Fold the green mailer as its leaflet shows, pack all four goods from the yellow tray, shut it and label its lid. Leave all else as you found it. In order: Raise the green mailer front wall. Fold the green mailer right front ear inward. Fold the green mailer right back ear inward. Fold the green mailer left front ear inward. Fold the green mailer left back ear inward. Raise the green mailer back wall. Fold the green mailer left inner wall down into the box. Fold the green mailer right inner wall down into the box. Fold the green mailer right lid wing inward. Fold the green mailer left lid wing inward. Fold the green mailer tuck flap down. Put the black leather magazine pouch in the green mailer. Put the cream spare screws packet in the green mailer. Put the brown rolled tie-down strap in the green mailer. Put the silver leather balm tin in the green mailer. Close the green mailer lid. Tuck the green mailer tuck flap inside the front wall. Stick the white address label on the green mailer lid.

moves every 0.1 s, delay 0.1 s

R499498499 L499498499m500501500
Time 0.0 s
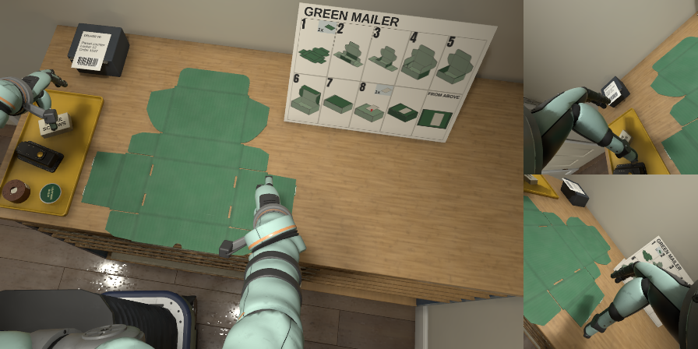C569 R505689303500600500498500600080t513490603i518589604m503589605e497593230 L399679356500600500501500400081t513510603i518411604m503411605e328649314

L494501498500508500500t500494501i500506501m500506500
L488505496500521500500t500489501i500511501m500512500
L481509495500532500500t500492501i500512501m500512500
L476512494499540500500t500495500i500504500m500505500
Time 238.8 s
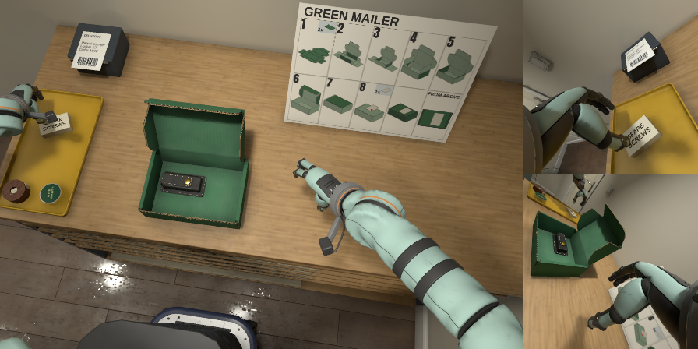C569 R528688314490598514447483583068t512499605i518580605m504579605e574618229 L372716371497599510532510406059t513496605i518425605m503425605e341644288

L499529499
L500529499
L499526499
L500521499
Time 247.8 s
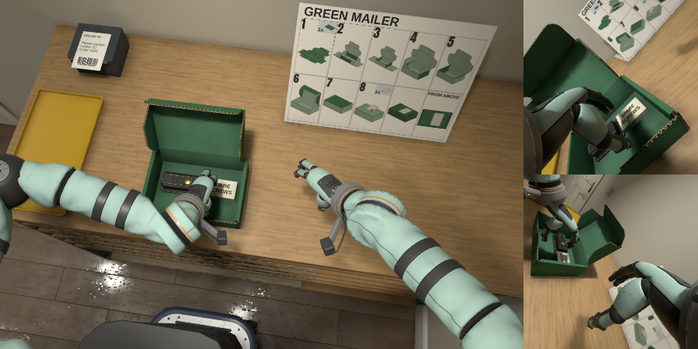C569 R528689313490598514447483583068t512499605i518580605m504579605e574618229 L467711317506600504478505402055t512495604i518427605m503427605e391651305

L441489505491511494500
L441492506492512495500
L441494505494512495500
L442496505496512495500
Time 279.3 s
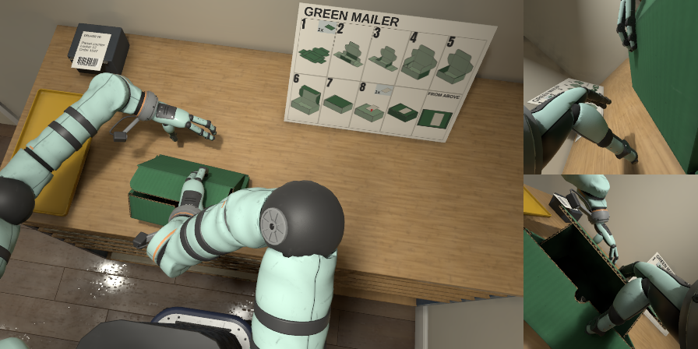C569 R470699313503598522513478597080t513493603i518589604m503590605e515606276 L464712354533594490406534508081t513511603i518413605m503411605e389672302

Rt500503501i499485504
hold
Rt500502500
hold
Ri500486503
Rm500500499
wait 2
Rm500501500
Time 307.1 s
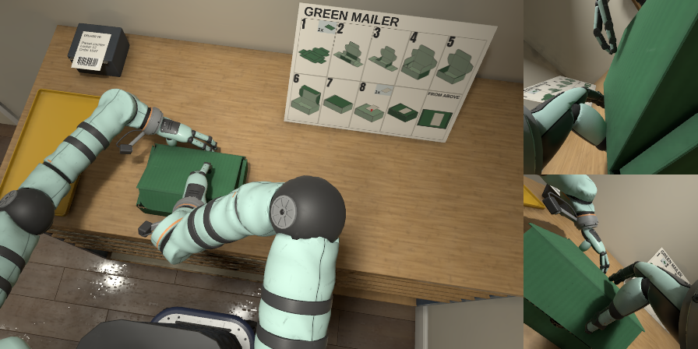C569 R471707319504598522517478596077t513494605i518581607m503585605e517617282 L463726351533593487407534511081t513506602i518414605m504410605e395680298

R501499504 Li500505501
R501499504 Lt501499500i500505501
R501500503
R500503501
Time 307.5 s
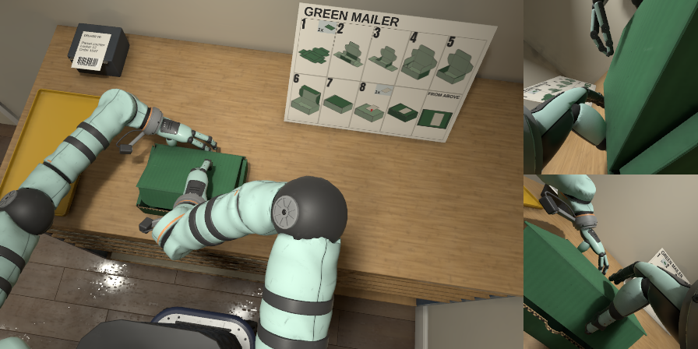C569 R471707321504598522517478596078t513493604i518582607m503585605e518617282 L463726351533593487407535511078t513506603i517419606m504410605e395680298

R500505500t501505501
R500506500e504513504 Li501501500
R500505499e507514504
Re507513503
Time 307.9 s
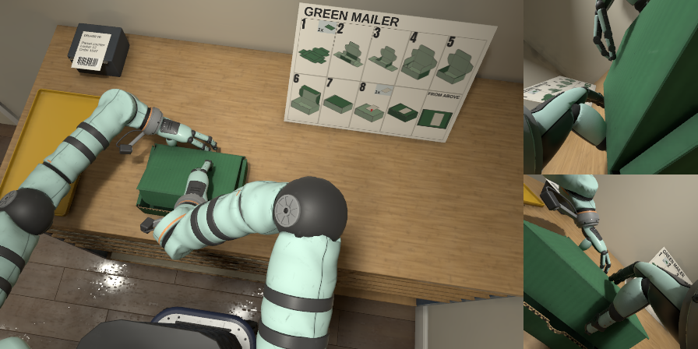C569 R471710321504598522517478596077t513493604i518582606m503585605e519621283 L463726351533593487407534511078t513506603i518420606m504410605e395680298

R500500499t501506501
Li500501500
hold
Li500502501
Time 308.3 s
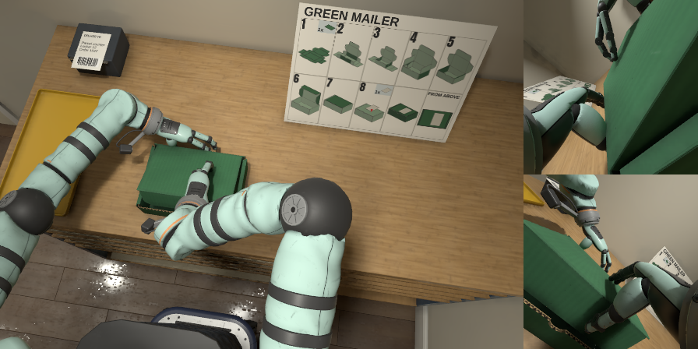C569 R471710321504598522517478596077t513494604i518582606m503585605e520622283 L463726351533593487407535511078t513506603i517421606m504410605e395680298

Lt501501500i501501501
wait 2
Lt501500500
Li500500499
Li500499499
Rt500505501 Li500498499
hold
Li500499500
Rt500505502i500502499
R499501500498500500500 Li501500501
R498503500494499501500 Li501500500
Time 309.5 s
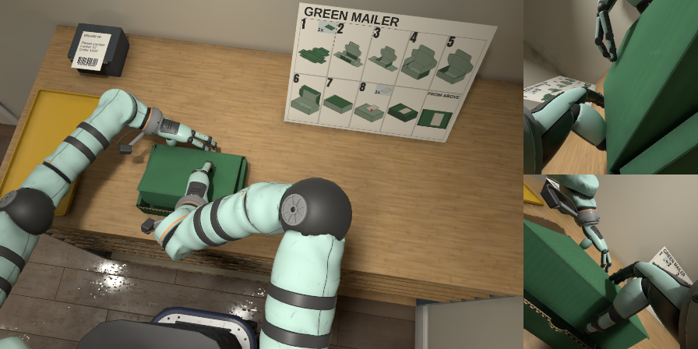C569 R471710321504598521517478596077t513494604i518582606m503585605e520622283 L463726351533593487407534511079t514506603i517420606m504410605e395680298

R498503499495498501500
R499503498497499501500i500504499m500499500
R500504498496500501500t501507502i501500500m500498500 Lt501500500
R500504498494500501500
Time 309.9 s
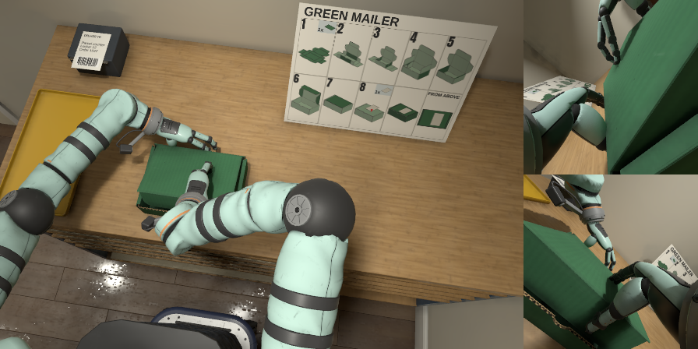C569 R471712321502599514516486598078t512494605i517584606m503585605e522623283 L463726351533593487407534511078t514506603i517420606m504410605e395680298

R500504498493500501500
R500504499493500501500i500498501 Li501500500
R500504499492500501500
R500504499492500501500t500507502m500496501 Lt502500500
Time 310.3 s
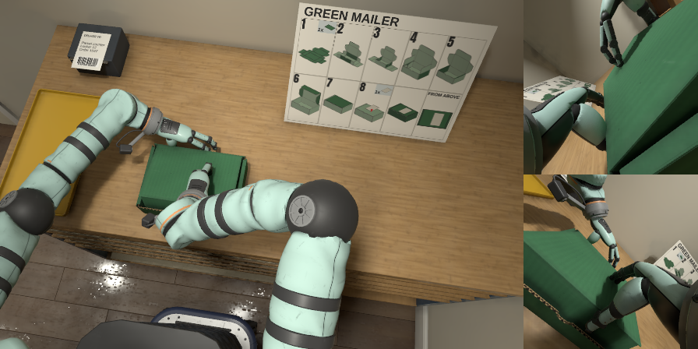C569 R471713320501600505516495599076t513496605i517584606m504586605e523623283 L463726351533593487407534511078t514506603i517421606m504410605e395680298

R500504499492500502500 Li501501501
R500503498491500502500t500507501i500499500
R500501498491500501500t500504501 Li500501500
R500500498493500501500t500502500 Li500500499
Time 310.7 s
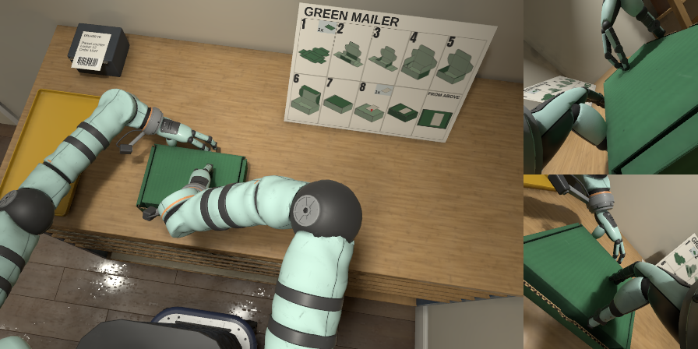C569 R471714320499600494516506599068t513502606i517580607m503584605e524624283 L463727351533593487407534511078t515506603i518421607m504410605e394680298

R499500498496500501500t500492498i501505498m500501500 Li500499499
Ri501507497 Li500498500
Ri501508497 Li500500501
Ri501507497 Li499500500
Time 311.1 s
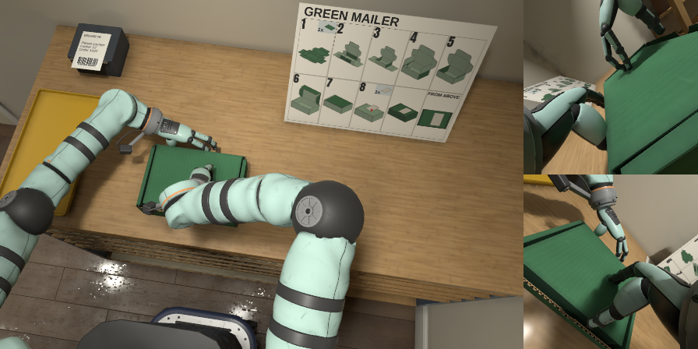C569 R470714320499599490516510598075t513495605i518582606m503585605e524623283 L463726351533594487407534511078t515506603i518420606m504410605e395680298

Ri500505498 Li500500499
Ri500502499m501499501 Li500499499
Lt499500500
hold
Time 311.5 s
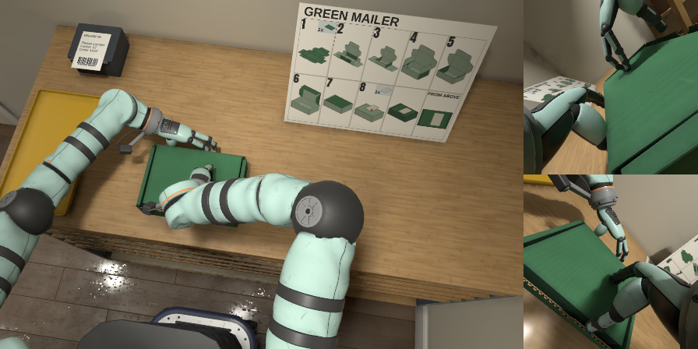C569 R470714320499600490516510598076t513494604i518582606m503585605e524623282 L463726351533593487407535511078t515506603i517420606m504410605e395680298

hold
R500501498i500503499 Li500500501
Rm501499501 Li500501501
Li500502501
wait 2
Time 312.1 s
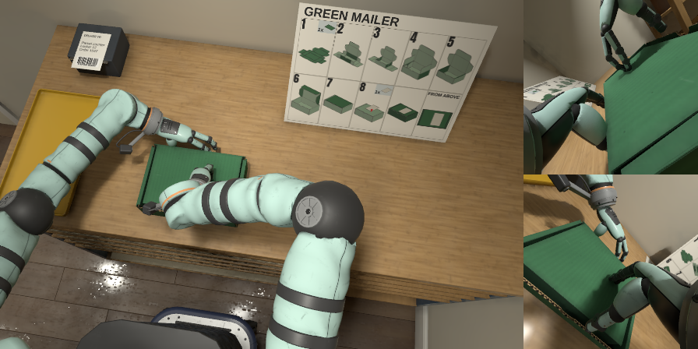C569 R471714320499600490516510598076t513494604i518581607m503585605e524623282 L463726351533593487407534511078t514506603i517420607m504410605e395680298

Lt501500500i501499500
Li501499499
Li501498499
Li500498499
hold
hold
Rm501498501
hold
Li500501500
hold
Li500502501
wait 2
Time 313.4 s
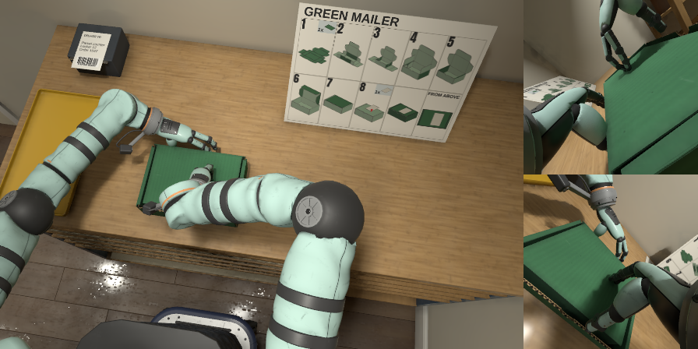C569 R471714320499600490516510598076t513494604i518581607m504585605e524623282 L463726351533593487407534511078t515506603i518421606m504410605e395680298

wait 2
Li501499500
Li501499499
Li501498499
Li500498499
Li500498500
Li500500501
Li500501500
Li500501500
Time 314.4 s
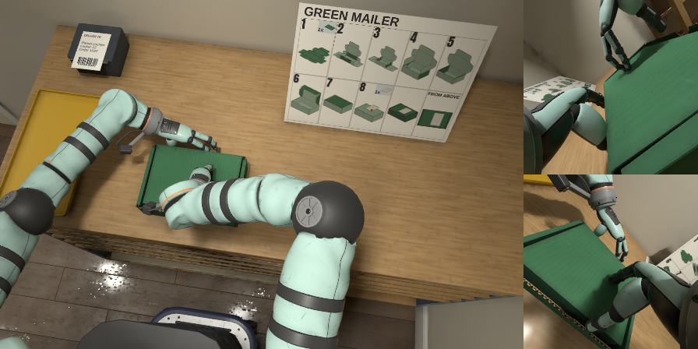C569 R471714320499600490516510598076t513494604i518581607m503585605e524623282 L463726351533593487407535511079t514506603i517419606m504410605e395680298

hold
hold
Li500499500
hold
Rm500498500 Lt499500500
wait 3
Lt501500500
hold
Rm501498501 Li500499500
hold
hold
Li500500499
Li500499499
hold
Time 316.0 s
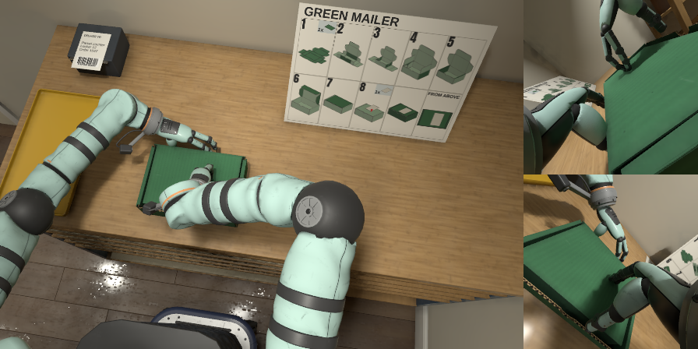C569 R471714320499600490516510598076t513494604i518581607m504585605e524623282 L463726351533593487407534511079t514506603i517418606m504410605e395680298

Rm500497501 Li501499500
Li501501501
hold
Li500502500
Li500502500
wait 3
Rm501497502 Li500501500
hold
hold
Li500501501
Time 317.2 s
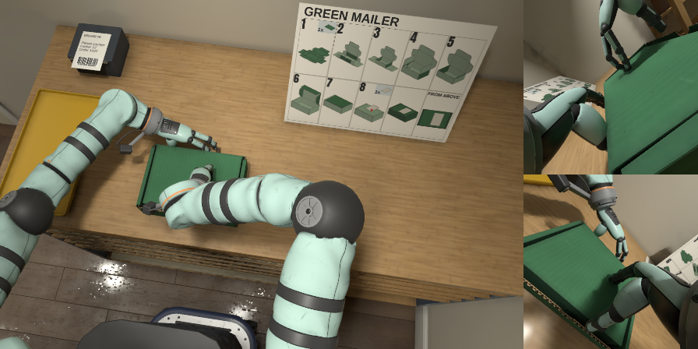C569 R471714320499600490516510598076t513494604i518581607m503584606e524623282 L463726351533593487407534511078t515506603i517420606m504410605e395680298

Rm501498500
Li500501500
hold
hold
Li500499500
hold
hold
Li500499500
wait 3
Li500499500
hold
hold
Rm500498500 Li500499499
hold
hold
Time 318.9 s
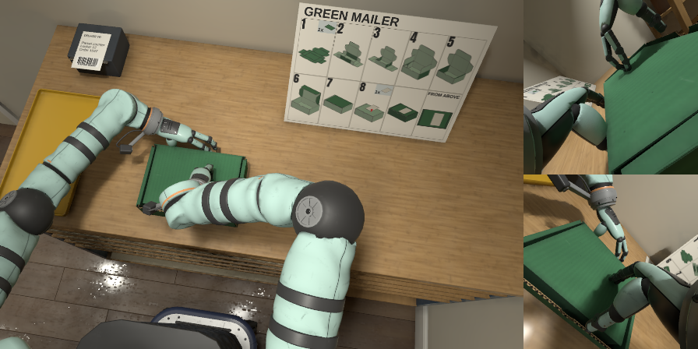C569 R471714320499600490516510598076t513494604i518581607m503585605e524623282 L463726351533593487407534511079t515506603i517419606m504410605e395680298

Li501495499
Li501493499
hold
Li500496499
hold
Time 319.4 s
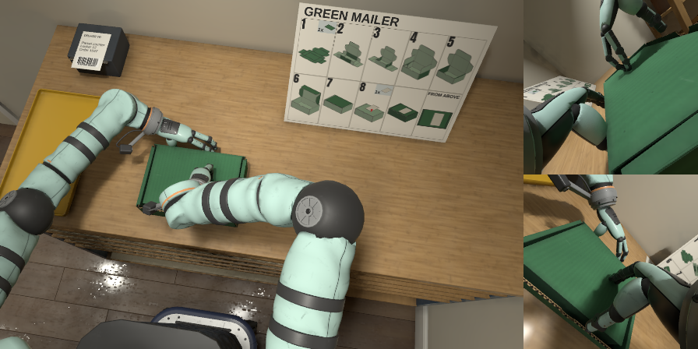C569 R471714320499600490516510598076t513494604i518581607m503585605e524623282 L463726351533594487407534511081t514506603i518410604m504410605e394680298

Rm501497501
Lt499500500
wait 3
Rm500497501
hold
Lt501500500
Rm501497502 Li500501500
hold
hold
Li501499500
hold
Rm500498500
hold
hold
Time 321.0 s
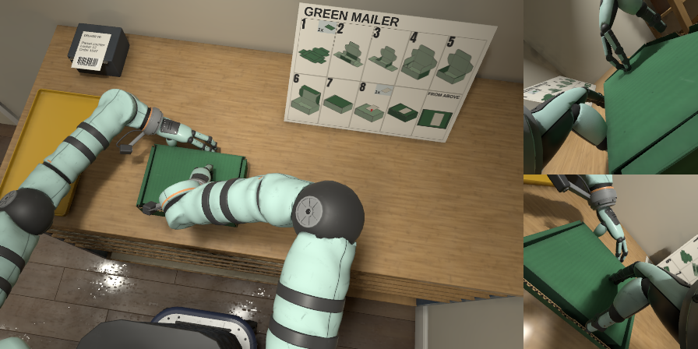C569 R471714320499600490516510598076t513494604i518582606m503585605e524623282 L463726351533594487407534511081t514506603i518412604m504410605e395680298

hold
hold
hold
Rm501498500 Li500501500
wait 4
Li500499499
Rm501498501
hold
Li500501500
Li500503501
R500493498t500498500i500505499m500500502 L495494503500499500500t499500500i500505502
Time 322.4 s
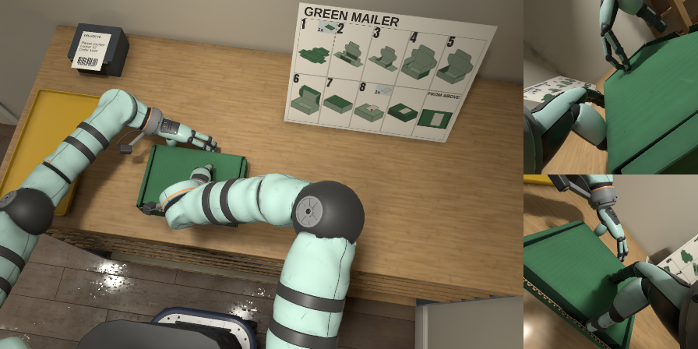C569 R471714320499600490516510598076t513494604i518582606m504585605e524623282 L463726351533594487407534511081t514506602i518413604m504410605e395680298

R500477498 L485487512500496500500i500506502
R508466499500493501500m500502500 L474479518500492499500t499503501i500499501
R524467499502479501500m500502499 L463473517501486497500t499504501i500495499
R539476499504467502500 L456472514501480496500
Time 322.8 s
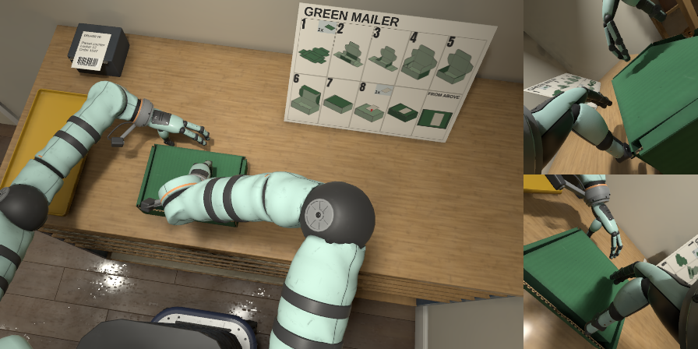C569 R473704320499600490507510599080t513492604i518586605m504585606e535617276 L455720358535593490407536502081t513508603i518415605m504410605e384678299

R549487498504460503500e567507461 L452474511502476494500t500502500
R551494498504459502500 L454478508503475493500
R543496499504465502500 L460483505504478493500
R536496501504470502500e529513475 L463486503504480494500e460501479
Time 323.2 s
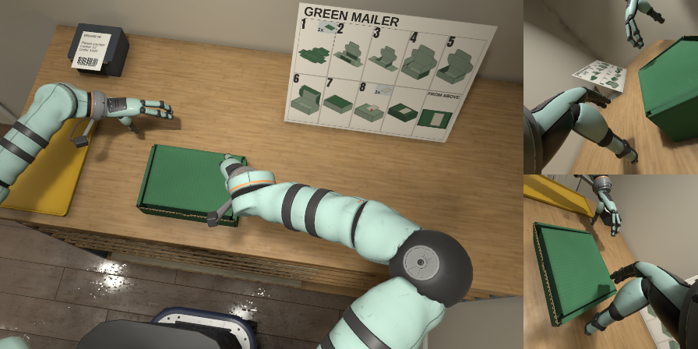C569 R496699319500600497446503584080t513492604i518587605m504587606e559619260 L433709364544589511416545468081t513511603i518411604m504410605e358681291

R535497501503471502500e529528478 L462489505504477493500
R536497500503470502500 L456492511507471492500
R532497499504474502500 L456495513509470493500
R517498499502486502500 L465499512509475495500
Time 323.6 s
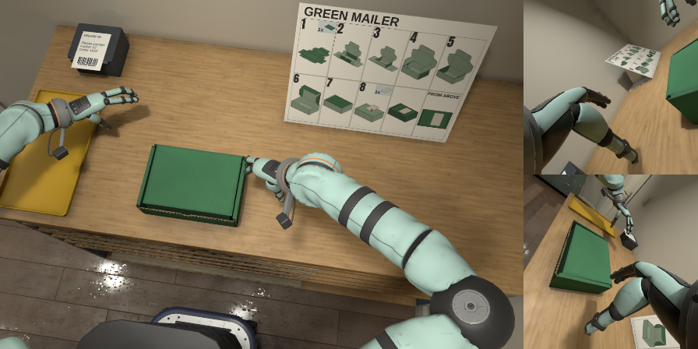C569 R511698320497600502416497554080t513492604i518587605m504587606e570631250 L414706370543583537440556443081t513511603i518411604m504410605e341679280

L475502511508480495500
R499499499500499499500 L480503510507483495500
L477504515509480496500
R500499499500500500500 L467508524512473496500
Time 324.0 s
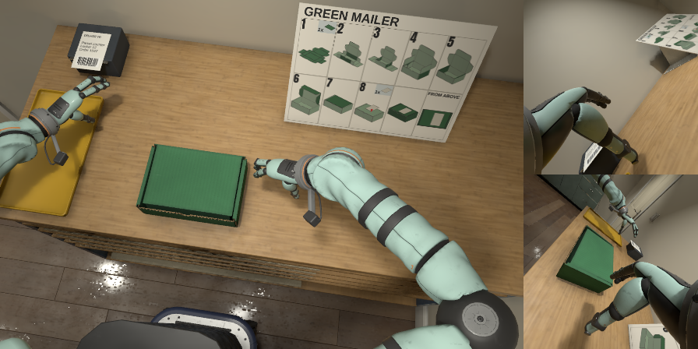C569 R512698320497600502414496551080t513492604i518587605m504587606e570632250 L404706376535574558462567437081t513511603i518411604m504410605e343691273

L462514530512469495500
L469520530510472496500
L482520523507479499500
L494511510
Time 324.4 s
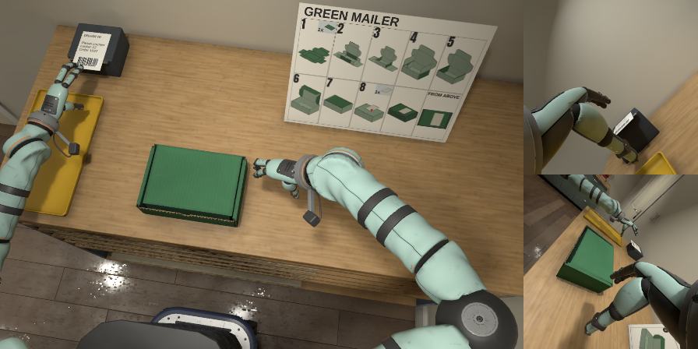C569 R512698320497600502414496551080t513492604i518587605m504587606e570632250 L390713390513562577490578439081t513511603i518411604m504410605e368711270

R499498499 L499503501501496500500
hold
hold
hold
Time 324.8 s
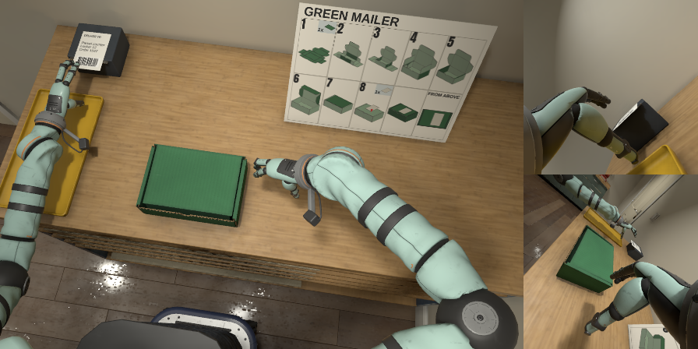C569 R512698320497600502414496551080t513492604i518587605m504587606e570632250 L390714390511562578492579439081t513511603i518411604m504410605e371712270

hold
R499499499 L500500500
hold
hold
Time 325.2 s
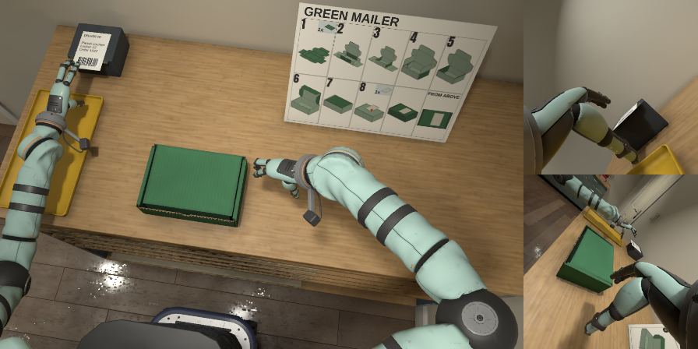C569 R512698320497600502414496551080t513492604i518587605m504587606e570632250 L390714390511562578492579439081t513511603i518411604m504410605e372712270

hold
hold
Li501500500
Li502500500m501500500
hold
Lm501500500
Lm501500500
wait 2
L502500507502500500500t500498500i500504501m500502500
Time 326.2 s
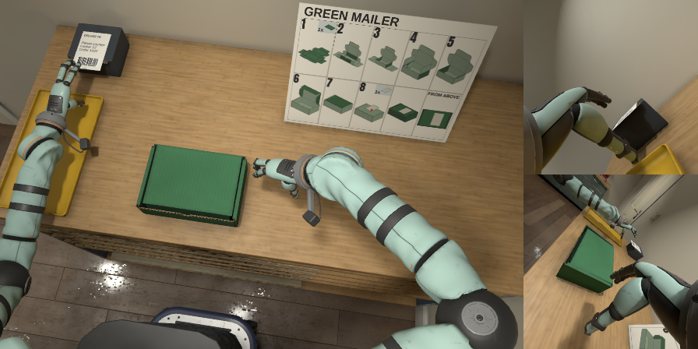C569 R512698320497600502414496551080t513492604i518587605m504587606e570632250 L390714390511562578492579439081t513511603i520411604m505410605e372712270

L503503515504500500500t500493501i500510501m500507500
L504505521505500500500t500488501i500515501m500512500
L504504524506500499500t500485501i500512500m500512500
L503502521505500500500t499487500i500511500m500512500
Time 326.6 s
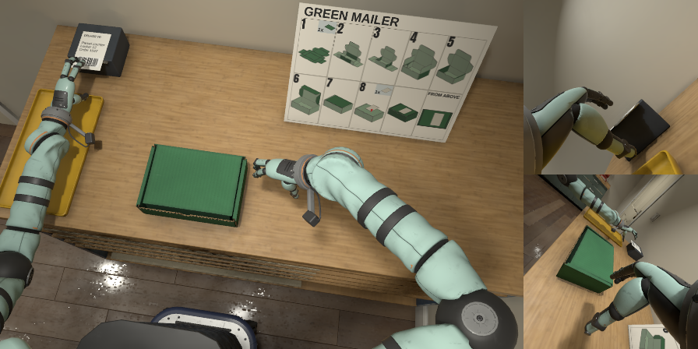C569 R512698320497600502414496551080t513492604i518587605m504587606e570632250 L392716400511555582493583445063t513499605i520426605m505421605e375706279

L502500516503500500500t499488500i500511500m500512500
L501498509t500487500i500512500m500512500
L500498503t500488500i500507500m500512500
Lt500495500i500505500m500505500
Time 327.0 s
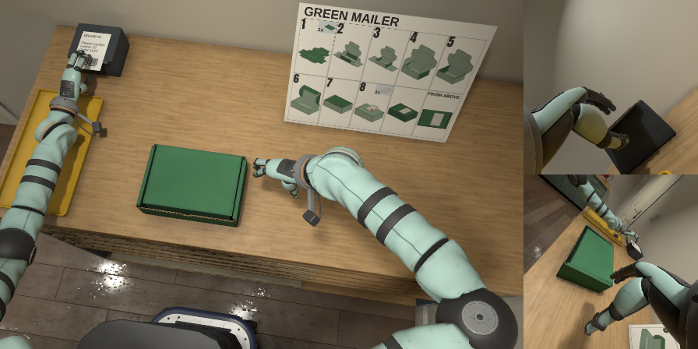C569 R512698320497600502414496551080t513492604i518587605m504587606e570632250 L393717405511553584493585447038t513486605i520437605m505434605e378700285

Lt500497500i500503500m500505500
Lt500498500m500502500
Lt501486497i500507498m500508498
Lt500498500i500502500m500501500
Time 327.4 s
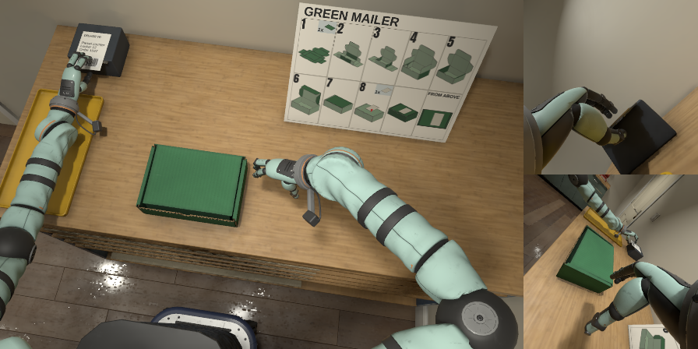C569 R512698320497600502414496551080t513492604i518587605m504587606e570632250 L393717405511553584493585447028t513481605i520441605m505440605e378700285

Li500499500
L500497498m500498501
hold
hold
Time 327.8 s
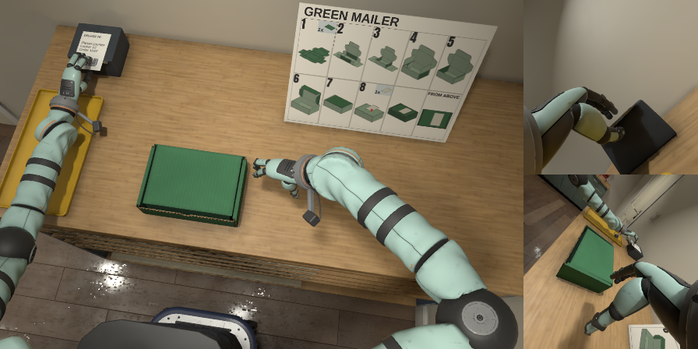C569 R512698320497600502414496551080t513492604i518587605m504587606e570632250 L393717405511553584493585447026t512480605i520441605m505441605e378700285

L499498498
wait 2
L500498498t500494500i500504500m500505500
hold
Lt500494500i500504500m500505500
Lt500495500i500504500m500505500
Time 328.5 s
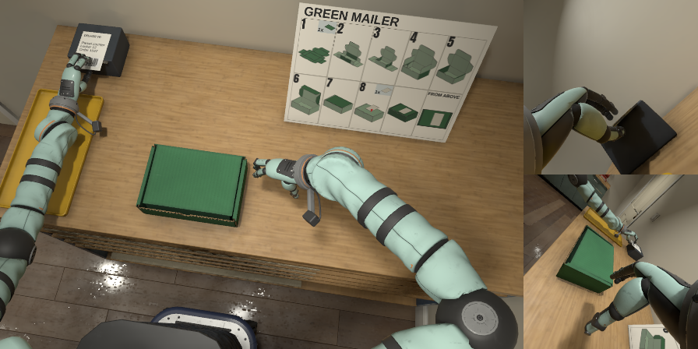C569 R512698320497600502414496551080t513492604i518587605m504587606e570632250 L393716405511553584493585447016t513474605i520445605m505446605e377700284

Lt500495500i500504500m500505500
Lt500495500i500504500m500505500
Lt500495500i500505500m500506500
Lt500495500i500505500m500506500
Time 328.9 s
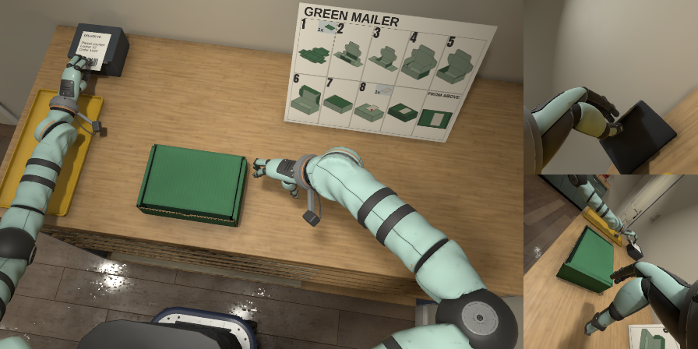C569 R512698320497600502414496551080t513492604i518587605m504587606e570632250 L393717405511553584493585447005t513469605i520450605m505452606e377700284

Lt500495500i500505500m500506500
Lt500499499i500505500m500500499
Lt500499499i500505500
Lt500494498i500501499m500505498
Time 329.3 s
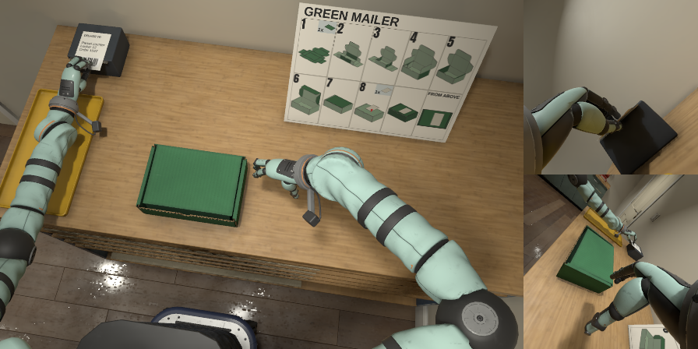C569 R512698320497600502414496551080t513492604i518587605m504587606e570632250 L393716405511553584493585447002t513468605i520454606m506453606e377700284

Lm500505499
hold
hold
L500492500500500500500
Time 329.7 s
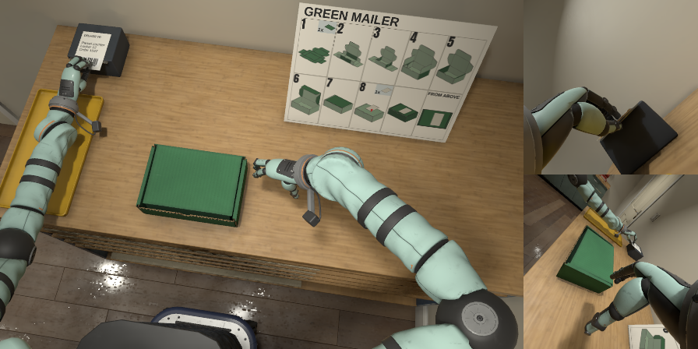C569 R512698320497600502414496551080t513492604i518587605m504587606e570632250 L393716405511553584493585447001t513467605i520454605m506454606e377700284

L500485500
L500480499
R499498499 L499476496
L499474493
